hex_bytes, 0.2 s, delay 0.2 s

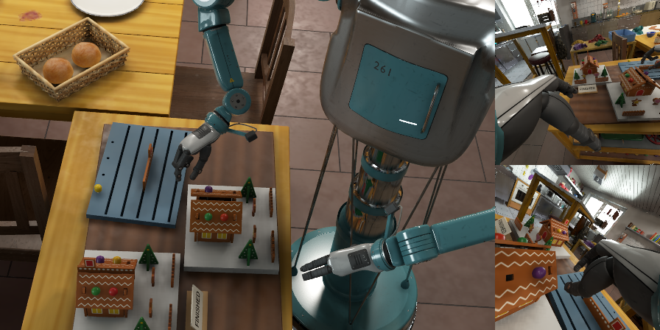R -35 1494 1310, -23 91 -36, -77 -39 -51, 17, tips 15 24 125, 15 69 125, 6 44 74. L 286 1382 985, -20 87 46, 92 1 39, 96, tips 15 12 123, 21 -106 124, 4 -106 125. Base. Camera 1624, 6 74 67, 100 -8 0

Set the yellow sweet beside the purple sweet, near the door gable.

68C9818F892769B7EFD30800800800800800800800800800800800800800800800000800800800800800800800800800800800800
